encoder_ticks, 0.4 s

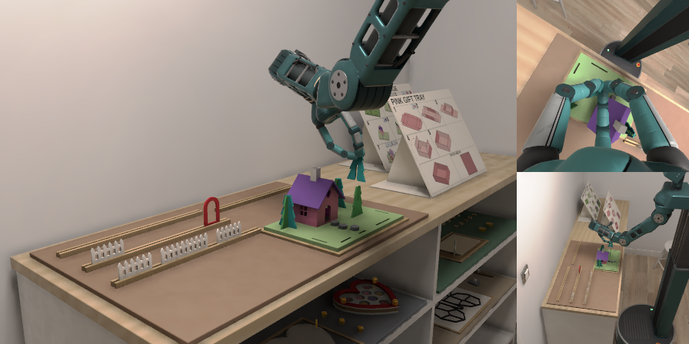R joints 29 33 69 -55 -105 -141, 357 -300 972, -59 2 -81, 8 100 -4, 0, tips 0 -12 153, 5 3 152, -6 4 152. Torso joints 766. Base. Camera -107 744 1193, 56 -80 -23, -82 -57 -1
2379,2426,2833,1419,853,443,0,0,-12,153,5,3,152,-6,4,152,766,0,0,2048

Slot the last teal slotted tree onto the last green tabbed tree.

2384,2426,2813,1423,862,459,7,0,6,143,-13,-8,138,12,-7,138,766,0,0,2048
